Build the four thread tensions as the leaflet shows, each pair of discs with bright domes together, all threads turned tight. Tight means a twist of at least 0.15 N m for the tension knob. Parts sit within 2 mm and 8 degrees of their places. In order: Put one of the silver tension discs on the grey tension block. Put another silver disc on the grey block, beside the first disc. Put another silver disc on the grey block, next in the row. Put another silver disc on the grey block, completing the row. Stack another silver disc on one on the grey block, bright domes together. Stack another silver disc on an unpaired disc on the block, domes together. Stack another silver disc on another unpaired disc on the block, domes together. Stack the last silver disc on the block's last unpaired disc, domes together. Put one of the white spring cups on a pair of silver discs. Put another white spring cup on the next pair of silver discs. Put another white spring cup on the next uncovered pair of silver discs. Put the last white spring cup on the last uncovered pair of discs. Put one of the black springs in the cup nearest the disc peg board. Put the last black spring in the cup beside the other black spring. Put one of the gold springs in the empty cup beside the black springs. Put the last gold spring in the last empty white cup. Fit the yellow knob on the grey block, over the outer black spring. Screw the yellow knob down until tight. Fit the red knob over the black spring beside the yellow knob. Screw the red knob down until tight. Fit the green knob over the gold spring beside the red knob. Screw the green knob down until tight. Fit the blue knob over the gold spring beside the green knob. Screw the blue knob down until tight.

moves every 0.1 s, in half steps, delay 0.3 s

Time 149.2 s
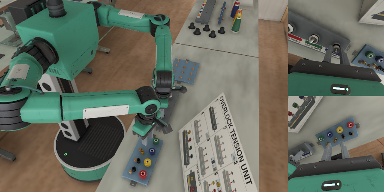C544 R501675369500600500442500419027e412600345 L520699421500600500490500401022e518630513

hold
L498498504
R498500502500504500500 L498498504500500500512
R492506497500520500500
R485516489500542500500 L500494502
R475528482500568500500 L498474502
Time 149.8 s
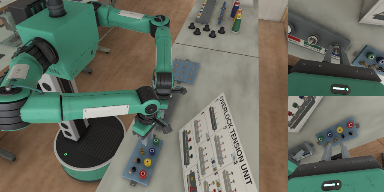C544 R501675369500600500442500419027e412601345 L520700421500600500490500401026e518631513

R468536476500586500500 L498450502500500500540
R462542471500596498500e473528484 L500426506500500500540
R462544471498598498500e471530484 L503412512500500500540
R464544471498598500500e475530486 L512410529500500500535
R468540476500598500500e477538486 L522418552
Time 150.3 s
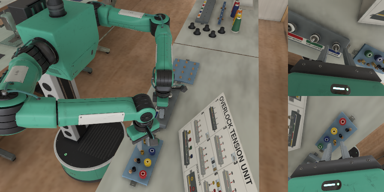C544 R495682364500600500407500463027e406605342 L520693421500600500490500401066e518626514

R475536482500598500500 L531444574
R481530487498594500500 L538468589
R488524493498576500500 L541486597
R494520498500554498500 L541496597
R498510500500530498500 L541500597
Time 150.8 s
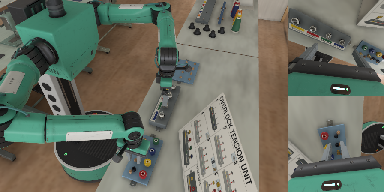C544 R488694357500600500414499551027e400612339 L525673433501600500490500401110e523616529

L541500597
L541498597
L541498597e498502582
L541498597e494500580
L541498597e490502582
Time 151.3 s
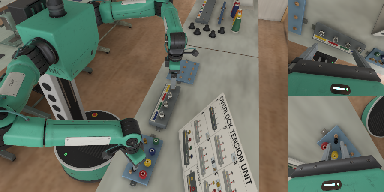C544 R486698356500600500437500577027e399613339 L536672459500600500490500401110e525617554

L541498597e486502579
L541498597
L541498597
L541498597
R498498502 L541498597
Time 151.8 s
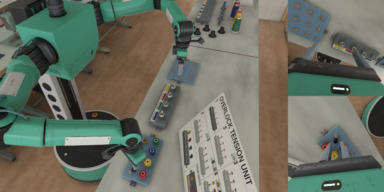C544 R486698356500600500436500577027e399613339 L548672485500600500490500401110e522617577

L539498595
L536498587
L533498577e481500541
L524498560500500500500
L515498541
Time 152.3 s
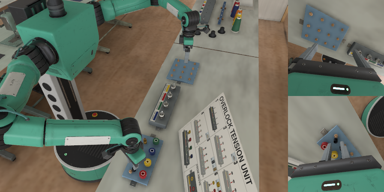C544 R486697356500600500436500577027e399613339 L559672511500600500490500401110e516620595

L507500521
L501498508
hold
L498498500
hold
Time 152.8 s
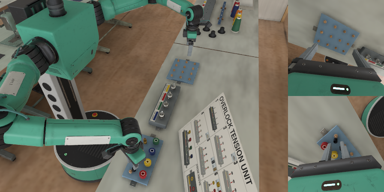C544 R486698356500600500436500577027e399613339 L564672523500600500490500401110e513620600

hold
L498498500
L498498498
hold
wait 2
R500512502
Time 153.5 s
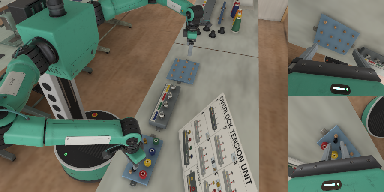C544 R486698356500600500436500577027e399613339 L564672522500600500490500401110e513620600

R500526500
R500532500
R498528500
R498524502
R498518502
hold
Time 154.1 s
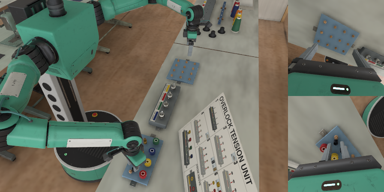C544 R487703356500600500436500577027e401616339 L564672522500600500490500401110e513620600

R498502500
R498498500500500500496
hold
R498498502500500500496
hold
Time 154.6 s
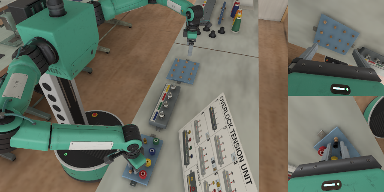C544 R487707356500600500436500577025e402617339 L564672522500600500490500401110e513620600

R498498502500500500496
hold
R498498500500500500496
hold
hold
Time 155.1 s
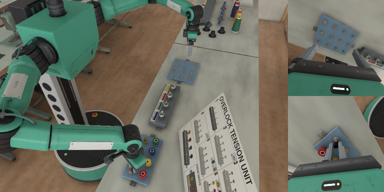C544 R487706356500600500436499577015e402617339 L564672522500600500490500401110e513620600

hold
R500472502500494500500e500486502
R500442504500488500500e498472504
R503414512498480500500
R508404525500472500500
R521412548500470500500
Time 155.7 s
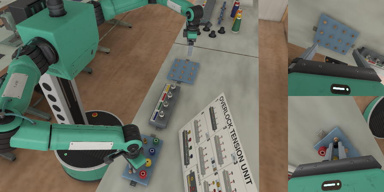C544 R487703356500600501434499575015e401614339 L564672522500600500490500401110e513620600

R531430570500470500500
R540460589500470502500
R545482597500470500500e574480527 L498500502
R545494601500470500500e578482532
R545498601500470500500e582488536
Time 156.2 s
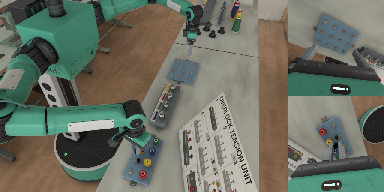C544 R492682368500600500417500556015e407606342 L564672522500600500490500401110e513620600

R545500601502470500500e583494540
R545498601502470498500e581496544
R543498599500470498500e579498548
R543498599500470498500e579500552
R543498601502470500500e580504558
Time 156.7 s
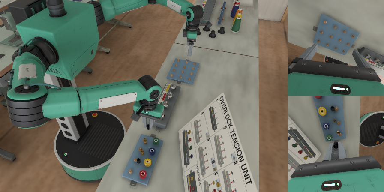C544 R504681395499600500405499530015e428602352 L564672522500600500490500401110e513620600

R545498601502470500500e578506562
R543498601500470498500e574508565 L498498500
R543498599500470498500e571510569
R543498599500470500500e567512573
R543498599500470500500e565514577
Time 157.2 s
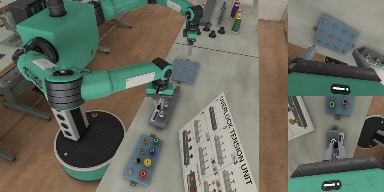C544 R517681422499600500400499502015e448602368 L564672522500600500490500401110e513620600

R543498599500470498500e560516581
R543498597502470498500e556518582
R541498597502470498500e552520586
R539500593500470500500
R534502581500470500500
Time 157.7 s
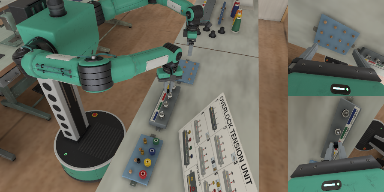C544 R529681450500600499403499474015e465605389 L564673522500600500490500401110e513620600

R526506564500470498500
R514516535500476498500
R503520512500484498500
R498512502502492498500
hold
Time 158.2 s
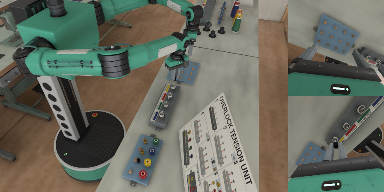C544 R538682471499600499415499448015e473611407 L564673523500600500490500401110e513620600

R498498498500500500500
hold
hold
hold
hold
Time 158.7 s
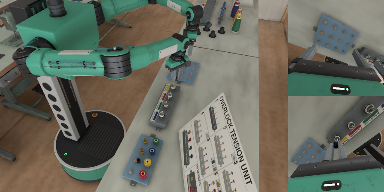C544 R539685472500600500417500444015e474612407 L564672522500600500490500401110e513620600

hold
R496498498
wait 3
R492506499 Le502490496
R486514499
R488510499
hold
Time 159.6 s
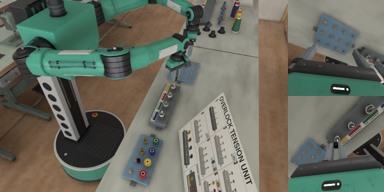C544 R539685472500600500417500444015e474612407 L564673522500600500490500401110e513619600

hold
hold
R496498500
hold
R496498500
hold
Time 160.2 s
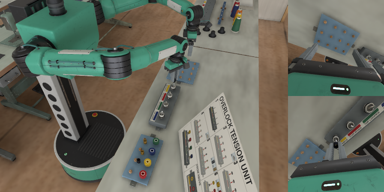C544 R537687472500600500417500444015e474612406 L564672522500600500490500401110e513619600

hold
R496502500
R496506500
R498508500
R498506500
R498508500
R496508500
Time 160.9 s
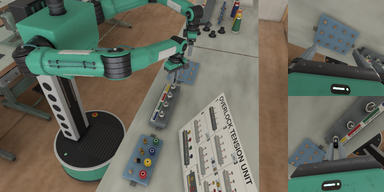C544 R537689472500600500417500444015e474613406 L564672522500600500490500401110e513619600

R496510498
R498514498
R498516498
R498516500
R496512500
